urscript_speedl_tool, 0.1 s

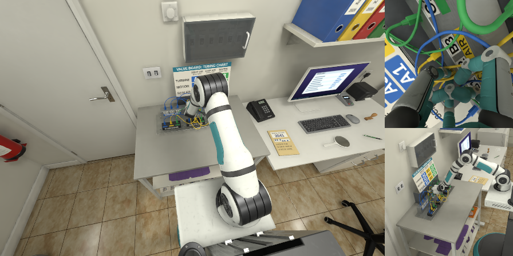R 6 782 797, 6 56 83, -98 18 -5, 15, tips 0 -6 144, 26 -9 108, 16 21 108, -7 12 146, 20 7 93. Base. Camera 1732, 0 81 59, 100 0 0

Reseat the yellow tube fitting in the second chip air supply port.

speedl(in_tool([0.000, 0.000, 0.000, 0.00, 0.00, 0.00]), a=5)
rq_move(255)
set_thumb([0.000, -0.114, 0.060])
set_index([0.000, 0.000, 0.000])
set_middle([0.000, 0.000, 0.000])
set_ring([-0.045, 0.069, 0.032])
set_little([0.000, 0.000, 0.000])
set_base([0.000, 0.000, 0.00])
